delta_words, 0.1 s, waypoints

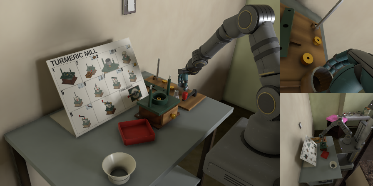R 240 591 1112, 0 100 0, -20 0 98, 49, tips 13 9 105, 18 70 105, 2 70 105. Base. Camera 640, 2 50 86, 100 -5 0

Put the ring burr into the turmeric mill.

R left 7 up 25 near 7 tipaway 0 close 15t502526495i499483498m501491498 B500500500
